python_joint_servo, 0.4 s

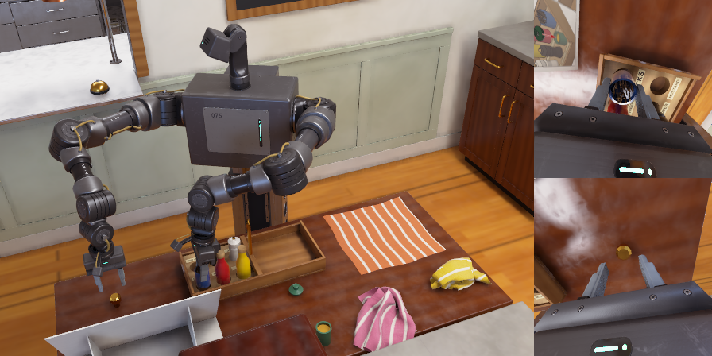R joints 104 30 -125 85 -63 14 -64, 584 -300 92, 0 0 -100, 49 -87 0, 54. L joints 96 -3 -108 90 -65 2 123, 497 -47 92, 7 -12 -99, -87 -49 0, 43. Torso joints 764. Base. Camera 1634 423 1272, -80 -18 -57, -19 98 -4
right.servo_j([1.808, 0.520, -2.185, 1.489, -1.096, 0.243, -1.122])
right.gripper.move(0.054)
left.servo_j([1.684, -0.052, -1.880, 1.563, -1.136, 0.042, 2.141])
left.gripper.move(0.043)
torso.move(0.764)
base.move(0.000, 0.000, 0.000)

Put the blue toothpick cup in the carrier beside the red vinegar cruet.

left.servo_j([1.665, -0.053, -1.889, 1.557, -1.127, 0.024, 2.135])
left.gripper.move(0.040)
